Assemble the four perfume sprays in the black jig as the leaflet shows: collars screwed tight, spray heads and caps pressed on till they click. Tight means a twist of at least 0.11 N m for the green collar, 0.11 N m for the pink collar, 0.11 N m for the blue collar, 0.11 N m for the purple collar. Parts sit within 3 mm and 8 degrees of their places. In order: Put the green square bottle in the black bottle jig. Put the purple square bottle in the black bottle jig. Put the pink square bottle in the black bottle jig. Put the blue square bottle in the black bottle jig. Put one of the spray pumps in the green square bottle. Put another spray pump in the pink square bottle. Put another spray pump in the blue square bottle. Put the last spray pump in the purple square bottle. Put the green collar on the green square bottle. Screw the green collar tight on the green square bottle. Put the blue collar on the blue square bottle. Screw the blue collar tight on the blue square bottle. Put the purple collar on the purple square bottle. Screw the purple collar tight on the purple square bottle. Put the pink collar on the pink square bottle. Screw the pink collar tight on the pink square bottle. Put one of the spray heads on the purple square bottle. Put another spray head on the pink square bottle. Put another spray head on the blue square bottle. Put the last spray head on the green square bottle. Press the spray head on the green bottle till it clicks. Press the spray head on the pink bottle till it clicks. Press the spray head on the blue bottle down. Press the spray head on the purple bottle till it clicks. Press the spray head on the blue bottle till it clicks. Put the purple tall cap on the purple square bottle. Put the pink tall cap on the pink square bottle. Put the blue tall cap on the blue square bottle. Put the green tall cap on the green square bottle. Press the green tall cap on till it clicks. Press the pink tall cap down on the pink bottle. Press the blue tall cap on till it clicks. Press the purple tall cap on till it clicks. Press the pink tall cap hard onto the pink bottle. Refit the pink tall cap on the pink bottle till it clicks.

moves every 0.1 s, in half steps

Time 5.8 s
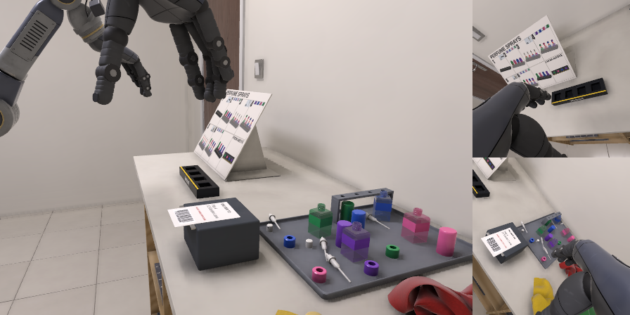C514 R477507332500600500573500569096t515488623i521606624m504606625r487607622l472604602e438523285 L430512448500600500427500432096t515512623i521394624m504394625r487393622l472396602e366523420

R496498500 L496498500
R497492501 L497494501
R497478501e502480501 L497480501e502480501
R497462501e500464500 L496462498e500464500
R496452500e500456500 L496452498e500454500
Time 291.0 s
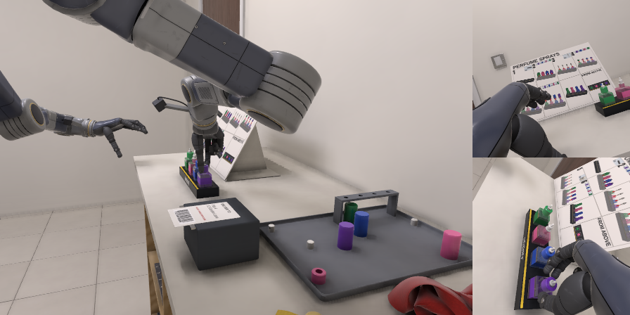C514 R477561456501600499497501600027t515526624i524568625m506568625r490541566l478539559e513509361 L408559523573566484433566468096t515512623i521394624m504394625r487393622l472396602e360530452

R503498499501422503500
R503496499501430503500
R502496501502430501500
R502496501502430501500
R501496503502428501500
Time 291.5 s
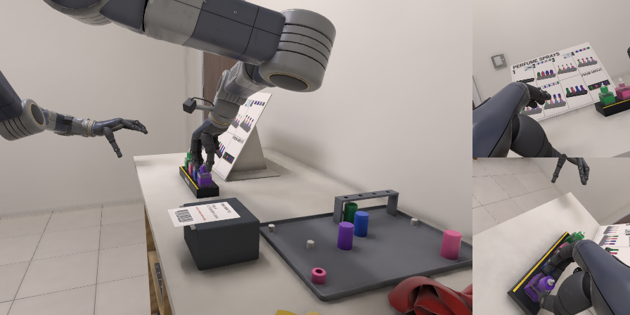C514 R477561456500600499436501577027t515526624i524568625m506568625r490541566l478539559e519495365 L408559523573566484433566468096t515512623i521394624m504394625r487393622l472396602e360530452

R499498502502420501500e483538545
R500500500500404500500
R499500497500392500500
R498500499500388500500
R499500502500388500500e467474618
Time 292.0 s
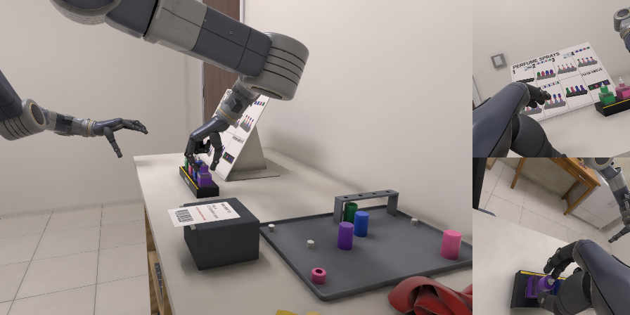C514 R477561457499600500400499493027t515526624i524568625m506568625r490541566l478539559e514499384 L408559523573567484433566468096t515512623i521394624m504394625r487393622l472396602e360530452

R499498502500388500500e460460619
R500496500500398500500
R499498497499420497500e461474574
R501500498499448497500t500504500i500496500m500496500
R501500498501476498500
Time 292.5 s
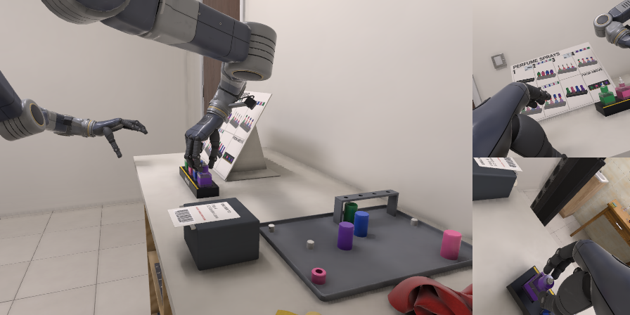C514 R477561457499600500430499429023t515527624i524566625m506566625r490541566l478539559e504492406 L408559523573566484433566468096t515512623i521394624m504394625r487393622l472396602e360530452

Rt500504500i500496500m500496500
Rt500504500i500496500m500496500
Ri500496500
Rt500508498i499496499m500497499
Rt502523491i498490496m499491495r500500497l501500498
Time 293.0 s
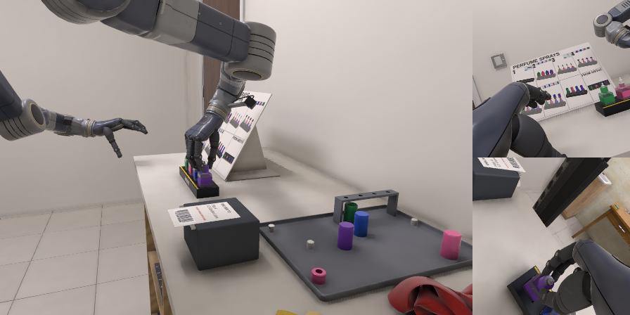C514 R477561457500600500430500428015t515532624i524562625m506561625r490541566l478539559e504491407 L408559523573566484433566468096t515512623i521394624m504394625r487393622l472396602e360530452

Rt504532485i497485494m499486493
Rt504528488m499488494r500500497l501501497
Ri497484494m500486494r500500497
R499498497500512500500t503526489m500487494l501500498
R499498497500532500500t502524490i498486495m500488495r500500497l500500498
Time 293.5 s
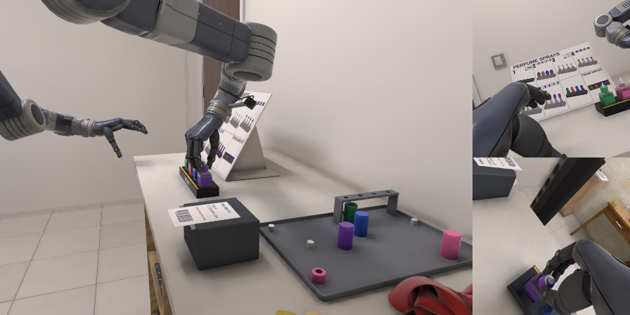C514 R477561457500600500426500433013t515534623i524562625m507561624r490541561l479540555e505492406 L408559523573566484433566468096t515512623i521394624m504394625r487393622l472396602e360530452

R499498497500560500500t502522491m499489495l500500498e527510458
R500500496500588500500t502520493i498488497m499490496r500501497l500500498
R501500494500604500500t503518494i498489497r500501497l500501498e542524402
R498500495500610500500t503517494i498490497m500491496l500501498
R497500496500612500500t503516495i498492497m500493497r500501498e529518393
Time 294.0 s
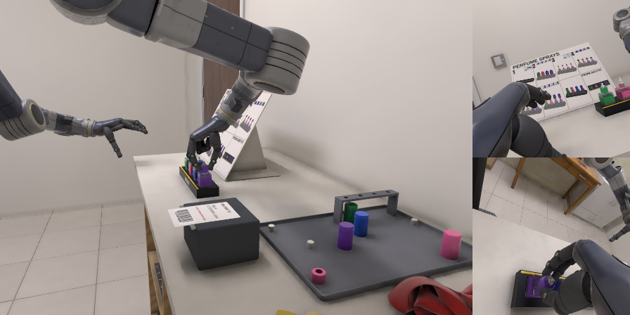C514 R478561457500600499401500515013t514533624i524561625m506561624r490541557l478541552e514497385 L408559523573566484433566468096t515512623i521394624m504394625r487393622l472396602e360530452

R496500498500612500500t503514496i499493498m500494498l500501499
R496498498502604501500i499494498r500501499e519488417
R495498497502586501500m500495498r500501499
R496500498500574500500t503514496e513466466
R495500497500570500500t503513496e504488475
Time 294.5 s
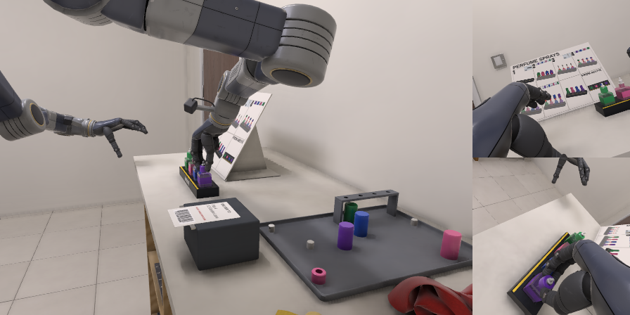C514 R478561457500600499446501584014t515532624i524561625m506561625r490543556l478542551e519493366 L408559523573566484433566468096t515512623i521394624m504394625r487393622l472396602e360530452

R495500497500570500500e488538471
R494500499500570500500e470584471
R496500500500576500500
R497502501500586500500t503514496m499494498
R499500502498598499500
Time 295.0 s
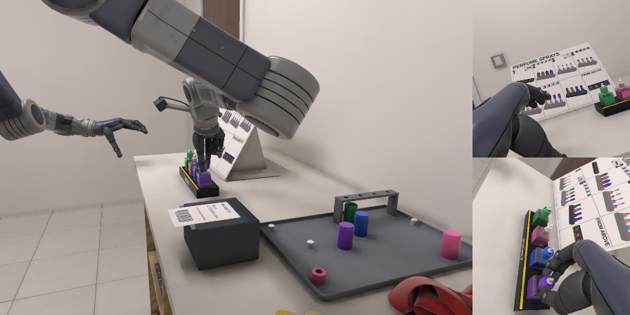C514 R477561457499600500515500599014t515532624i524561625m506561624r490543556l478542551e512510360 L408559523573566484433566468096t515512623i521394624m504394625r487393622l472396602e360530452

R499500502498606499500
R500502500498612499500e434572578
R499502497498614499500e438550596
R499502497496610498500e443528603
R497502496496592498500
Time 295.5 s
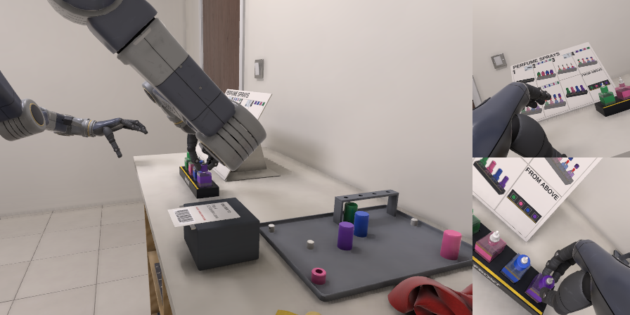C514 R477561458499600501591500540014t515533624i524562625m506561625r490543556l478542551e496527379 L408559523573566484433566468096t515512623i521394624m504394625r487393622l472396602e360530452

R497502496496568498500e462506564
R498502495498538499500
R498502495498514499500
hold
hold
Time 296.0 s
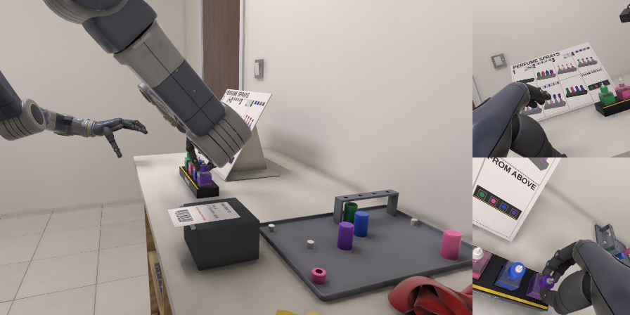C514 R477561457500600501598500517013t515533624i524562625m506561625r490543556l478542551e490528388 L408559523573566484433566468096t515512623i521394624m504394625r487393622l472396602e360530452

R499500497t502510497i499494498m500496498
Rt501504499i499498499m500498499
Rt500499500i500501500m500501500
Rt500498500i500502500m500502500
Rt500497500i500503500m500503500
Rt500496500i500504500m500504500
Rt500495500i500504500m500505500r500498503l500500502
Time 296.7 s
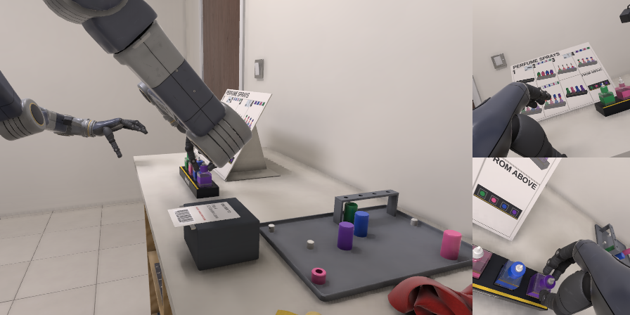C514 R476561457500600500598500518023t515528624i524567625m506565625r490543556l478542551e490528388 L408559523573566484433566468096t515512623i521394624m504394625r487393622l472396602e360530452

Rr500498506l500499503
Rm501502501r500499505l500499503
R501498498500484500500r500500503l501498505
R499498497500464500500r500500502
R500498496500440500500r500500502l500500503e537490452
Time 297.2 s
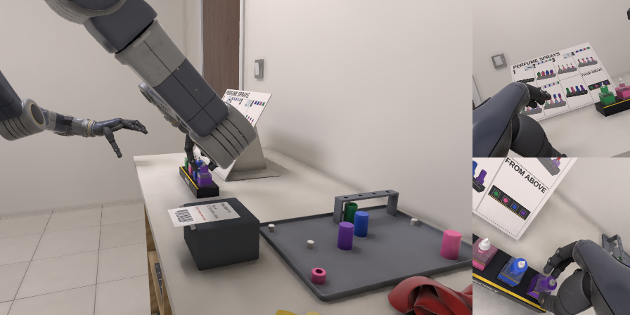C514 R476561457500600500593500535028t515525624i524568625m507568626r490541562l478539557e492528385 L408559523573566484433566467096t515512623i521394624m504394625r487393622l472396602e360530452

R500498496500422500500r500500502l500500502
R502498496502414501500r500500502e552472423
R500498496502414501500r500500502
R500498496500428500500r500500502l501500501
R499498497500448500500t500503500i500497500m500496500e531466462
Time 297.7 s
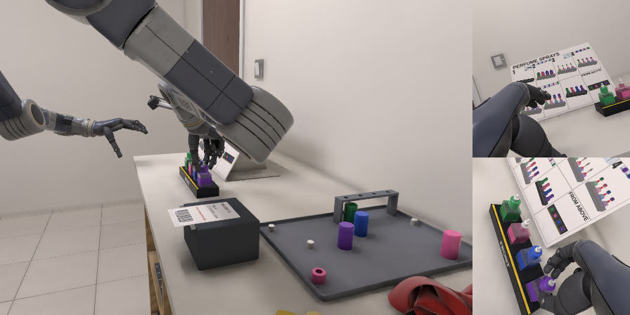C514 R477561457500600499546500589028t515525624i524568625m507568626r490541566l479539559e504521367 L408559523573566484433566468096t515512623i521394624m504394625r487393622l472396602e360530452

R498498499502470501500t500504500i500495500m500494500
Rt500504500m500494500
Rt500504500i500495500m500496500
Rm500499499
Rt501505498i499498499m500496498
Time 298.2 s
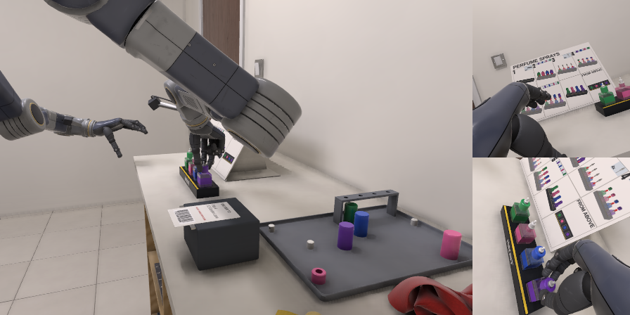C514 R477561457500600500539500592017t515530624i524561625m507563626r490541566l479539560e507518364 L408559523573566484433566468096t515512623i521394624m504394625r487393622l472396602e360530452

Rt502520493i498492497m499488495r500500498l500500498
Rt504532486i497486494m499482492r500500497
Rt503531486m499482491l501500497
Rt502528488r500500497
R499500497500502500500t499517494i500498500m498484493r500500497l501500498
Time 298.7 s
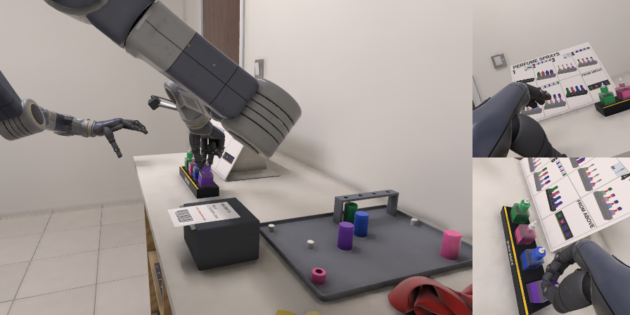C514 R476561457500600501539500592000t518542620i522552621m507560624r490541563l479539557e507518364 L408559523573566484433566468096t515512623i521394624m504394625r487393622l472396602e360530452

R502500496498522499500t499510496i500499500m498487495l500500498
R501500494498544499500t500506498i500495499m499492498r500500497l500500498
R499502493500554500500t500503499i500496499m500494498l500500498e471530541
R499504493500556500500t499499501i500498500m500495498r500501497l500500498
R499504493497556501500t499496502i500499501m500496499l500501498
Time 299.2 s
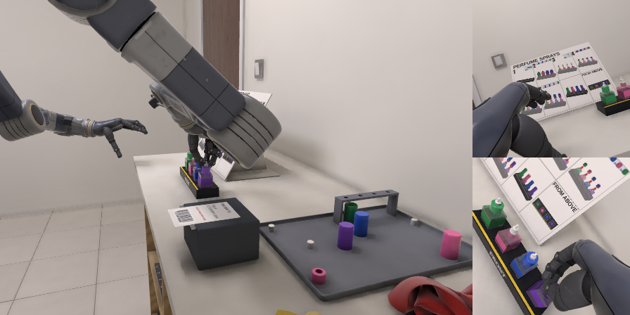C514 R477561458500600501572500569000t517545620i523555624m507557624r491541558l479540553e501524372 L408559524573566484433566467096t515512623i521394624m504394625r487393622l472396602e360531452

R499504493497556501500t499495502i500500501m500497499r499501498l500501498
R499504493498556499500t499494502i500501500m499497499r499501499e469514551
R499504493498554499500t499494502i500502500m499497499r499501500l500501500
R499502493498536499500t499495502i500503501r500500502l500500502
R498502490t500496501m500497499r500499503l500499503
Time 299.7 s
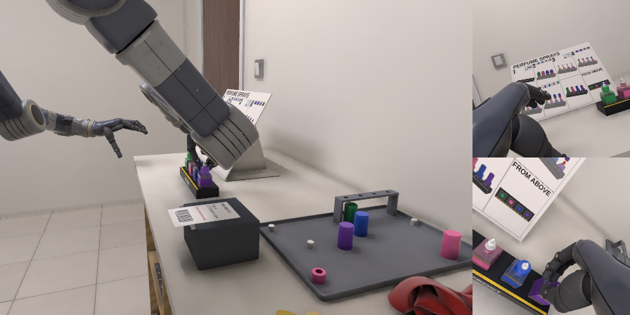C514 R477561458500600500594500535007t515537623i523558625m507560625r490542558l478541553e493528383 L408559524573566484433566467096t515512623i521394624m504394625r487393622l472396602e360530452

Rt500496501i501503501m500501500r500498508l501498507
Rm499501500
R499502493499502502500
Rt500496500i500504500m499501499r500500502
Rt500491500i500508500m499507499
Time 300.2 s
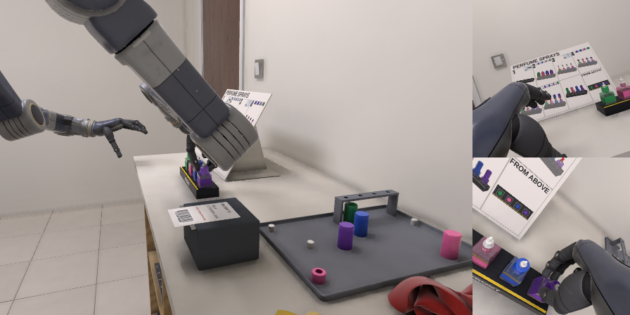C514 R477561457499600500594500534014t515533624i524561626m506563626r490540566l479539559e493528383 L408559523573566484433566468096t515512623i521394624m504394625r487393622l472396602e360530452

Rm499508499
Rt500495500m500505500
Rm501500500
hold
R499498497500498500500
R499498497500484500500
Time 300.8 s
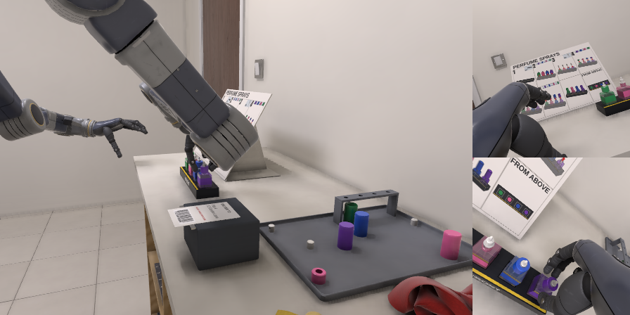C514 R476561457499600500593501536028t515525624i524568626m507569625r490540566l479539559e493528383 L408559523573566484433566468096t515512623i521394624m504394625r487393622l472396602e360530452

R500498496501464498500
R501496494501440498500e537482447
R501494494500422500500
R501496494502414501500e553460426
R498498495502414501500
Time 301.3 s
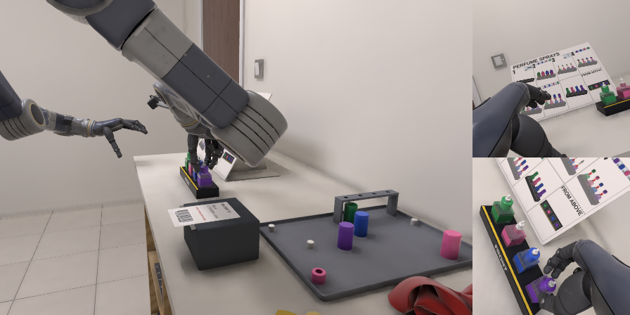C514 R477561456500600500553500585028t515525624i524568626m507569625r490540566l479539559e503522368 L408559523573566484433566468096t515512623i521394624m504394625r487393622l472396602e360530452

R500498496502428501500
R501498498502448501500t500503500i500496500m500497500
R498498499499470502500t500504500i500494500m500496500
Rt500504500i500494500m500495500
Rt500504500m500495500
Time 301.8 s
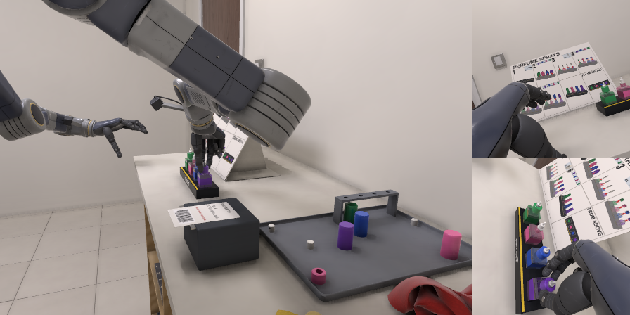C514 R477561456500600499522501598019t515529624i524562626m507564625r490540566l479539559e509514361 L408559523573566484433566468096t515512623i521394624m504394625r487393622l472396602e360530452

Rt500503500m500496500
Rt500501500i500499500m499500500
Rt501512497i499493498m499494498r500500499l500500499
Rt502525490i498486495m499488494r500500497l500500497
Rt503529488i497485494m500485493
Rt502522491i498491496m500486493r500500497l501501497
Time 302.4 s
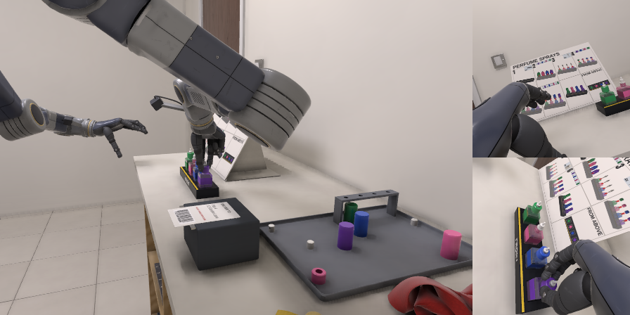C514 R477561456500600499522501597009t516535623i523555624m506563625r490540564l479539557e509515361 L408559523573566484433566468096t515512623i521394624m504394625r487393622l472396602e360530452

R499500497500502500500t500514496i499497499m500487495r500500497l501501497
R499500497500520500500t499511497i500499500m500491497
R498500499500542500500t499510497m500492497r500500497l500500498e479530523
R498502499500554500500t500509497i500499500r500501497l500500498
R500504500501556498500t501508498m499492497l500500498
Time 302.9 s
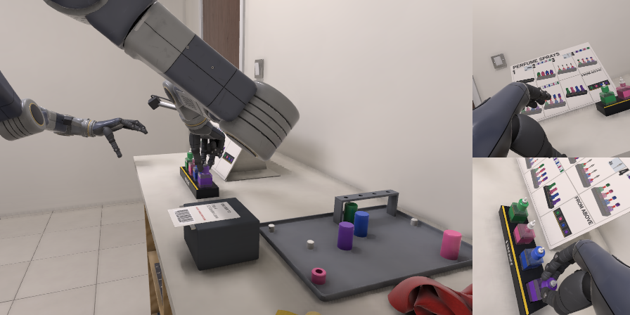C514 R477561456499600500547500589011t514533624i524555624m507564626r490540559l479540553e505520365 L408559523573566484433566468096t515512623i521394624m504394625r487393622l472396602e360530452

R501504498501554498500t502507498i499500500m499492497r500501498l500501498
R501502498498554499500r500501498e469526549
R501502498497556501500t503508498i500501500m500492497
R499502497498554499500t502508498i500498499m500491497r500501499l500501499
R499502497498534499500t502510497i500497499r500501499
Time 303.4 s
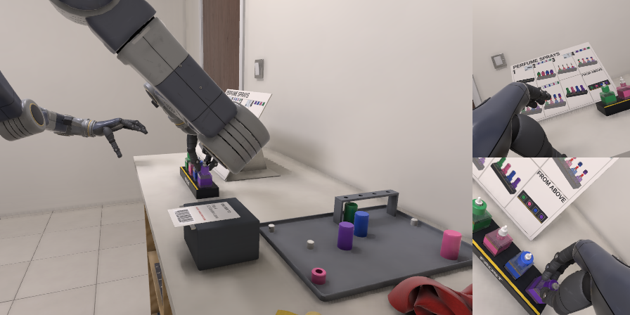C514 R477561456500600500584500554009t516534624i523555624m507562625r490541557l478541551e496528377 L408559524573566484433566467096t515512623i521394624m504394625r487393622l472396602e360530452

R499502497500512500500r499502499
R498502495500502500500t500507498
Rt499506498m499493498
Rt499504499m499495498
R500498496t500502499m500498499
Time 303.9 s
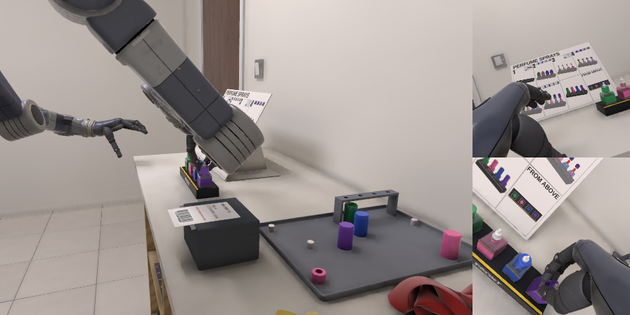C514 R477561456500600501587500550007t516535623i523553623m507562625r489543556l478542551e495528378 L408559523573566484433566467096t515512623i521394624m504394625r487393622l472396602e360531452

R500496496t500499500i500501500m501500500
R500496496t500498500i500502500m500501500
Rt499500500i500501500m500499500
Rt500499500i500502500m499500499
Rt500494500i500508501m500505499r500499501l500500501
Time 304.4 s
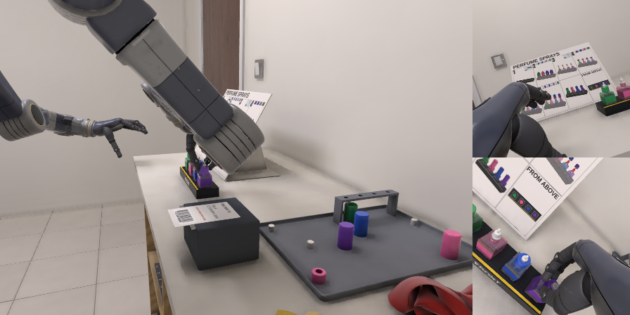C514 R477561456500600500587500550010t516534623i523554623m507564625r489543556l478542551e495528378 L408559523573566484433566468096t515512623i521394624m504394625r487393622l472396602e360531452

Rt499489501i501513502m499508500r500499502l500498504
Rt499491501i501512502r500498506l500499503
Rt499496501i501508501m499502501r500499504l501498505
Rm500499500r501497504l501500503
Ri500502500r501498503l500500503
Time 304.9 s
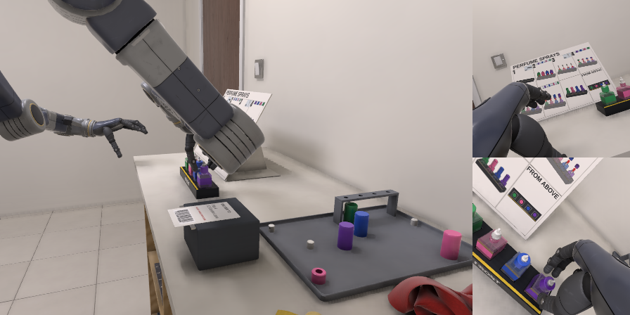C514 R477561456500600500587500550031t515524624i524569625m506571625r490541561l478540556e495528378 L408559523573566484433566468096t515512623i521394624m504394625r487393622l472396602e360530452

Rr500499503l500500502
hold
Rr500501502l501499502
R499498497500498500500
R499498497500478500500e517488484
R499500497500454500500
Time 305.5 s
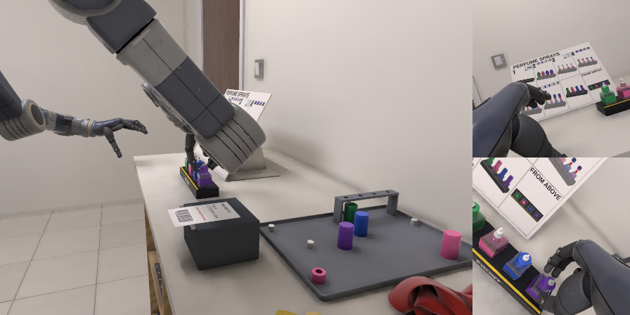C514 R476561456500600500583500556031t515524625i524570625m506570625r490540565l479539559e496527377 L408559523573566484433566467096t515512623i521394624m504394625r487393622l472396602e360530452

R502500496500424500500e545468436
R500500496502400501500
R500500496502392501500e563428427
R500500496502392501500
R502498496502408501500
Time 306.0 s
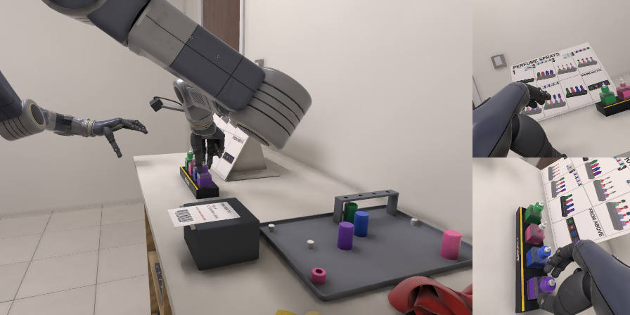C514 R477561455501600499510501599031t515524625i524570625m506570625r490540566l479539559e511512360 L408559523573566484433566468096t515512623i521394624m504394625r487393622l472396602e360530452

R501496498501432503500
R500496500501460503500
hold
hold
hold
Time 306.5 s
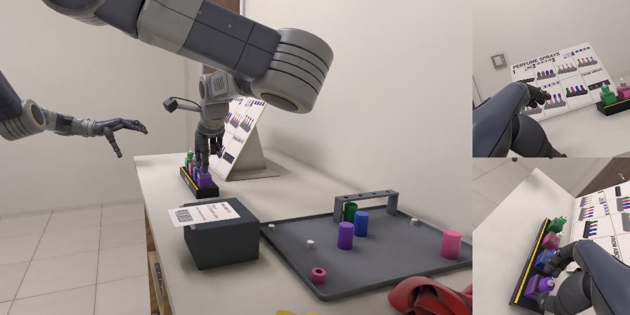C514 R477561456500600500477500597031t515524625i524570625m506570625r490540566l479539559e516502359 L408559523573566484433566468096t515512623i521394624m504394625r487393622l472396602e360530452

R499502497501500498500t500502500i500499500
R501504498t500509498i499496499m500496499r500500499l500500499
R499502497t500506500i500495500m500495500r500500501l500500501
R499500497l500500501
Rt500502501i500497501m500496501
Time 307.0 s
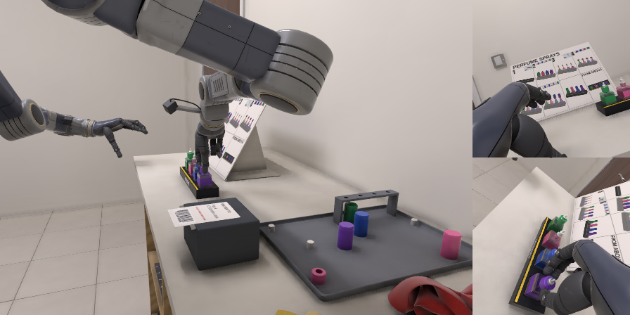C514 R477561455500600500477500597020t515530624i524565625m506566625r490540566l479539560e516502359 L408559523573566484433566468096t515512623i521394624m504394625r487393622l472396602e360530452

Rt500503500i500496500m500495500
Rt500506498i500497499m500498499r500500499l500500499
Rt501517494i499493497m499494496r500500497l501500497
Rt502519493i499493497m499493496
Ri499492497m500492496r500500497l501500497
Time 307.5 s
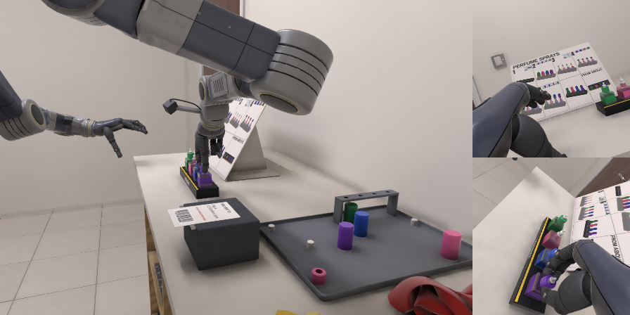C514 R477562455500600500477500597014t515534623i524562625m506563624r491540564l479539558e516502359 L408559523573566484433566468096t515512623i521394624m504394625r487393622l472396602e360530452

Rt502519493i498490497m500490496r500500497l501500497
R498498499502504501500t502521492i498489497m500489496
R498500499500522500500r500500497l500500498
R498500499500542500500t503521492r499500497l500500498
R496502498500552500500e473552504
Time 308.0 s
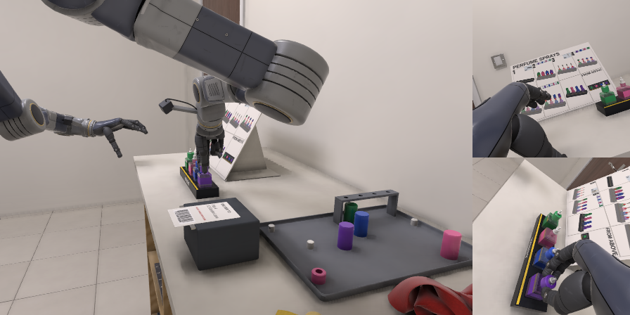C514 R477562455500600500488500599013t514534623i524561625m506563625r491540560l479539554e514507358 L408559523573566484433566468096t515512623i521394624m504394625r487393622l472396602e360530452

R498502499500556500500t506523491i498490496m499487495r500501498l500501498
R500500500500556500500t506524490r500501498
R500500500500556500500i498492497
R500502500501556498500t507522492i499493498m500487495r500501499l500501499
R500502500501550498500e471532537
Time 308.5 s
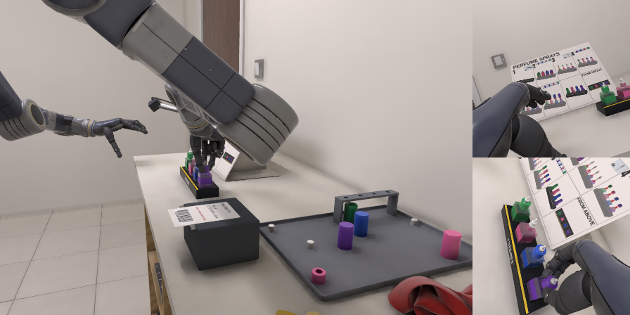C514 R477562456500600501543499590012t511534623i524559624m506564625r490541557l479540552e504521362 L408559523573566484433566468096t515512623i521394624m504394625r487393622l472396602e360530452

R501500498498532499500t509520493i499495498m500488495r500502499l500501499
Rt509518494i498496499m499490496l500501499
R501502498t510516495i498498499m499491496
Rt510514495m499490495r499501499
R501500498t508511497i499498499m500492497
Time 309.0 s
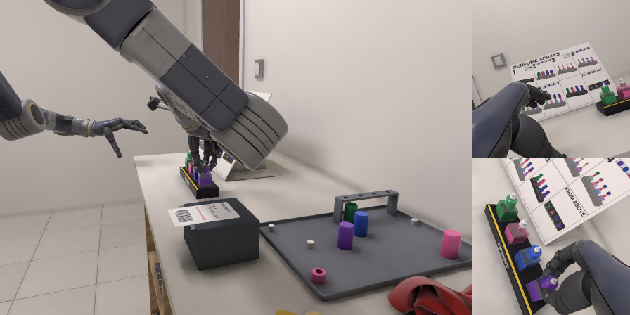C514 R477562456500600500555500583013t511534623i523560624m506564625r490543556l478542551e502523366 L408559523573566484433566468096t515512623i521394624m504394625r487393622l472396602e360530452

R501498498t502504499i500499499m500497499r500500501
R501494498t499500500i500499500m500501501r501499501
Rt499498500i500501500m500503500
R498490499t500497500i500502500m500504500
R496466498500504500500t501496500i500504500m500504500
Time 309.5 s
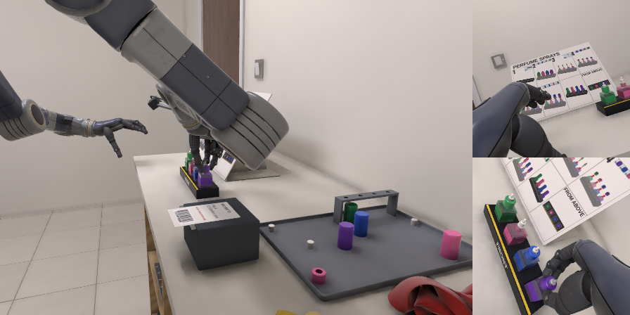C514 R477561456500600500556500583018t510531624i524562624m506567625r491542557l478542551e503523366 L408559523573566484433566468096t515512623i521394624m504394625r487393622l472396602e360530452

R500444491500510500500t503495500i500506500m500502500r499499502l500498504
R520450458499522497500i500505501r499499506l500499503
R538470423499536497500t503497501l501498506e501502455
R553484399496546498500i500502501l500500503e494506434
R559492389496554498500r500500502l500500503e485510429
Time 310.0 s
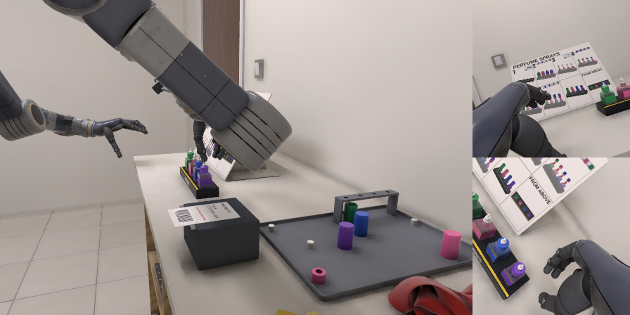C514 R485551442502600499575499566028t514525624i524568625m506569625r490541562l478540556e503523359 L408559523573566484433566468096t515512623i521394624m504394625r487393622l472396602e360530452

R560496387495562497500r500500502l500500502e480514435
R557498392492564498500t501499500i500501500r500500502e477514445
R548498408494556499500r500500502e478510457
R539500426494548499500l501500501e481508467
R535500433494544499500m500501500e510480473
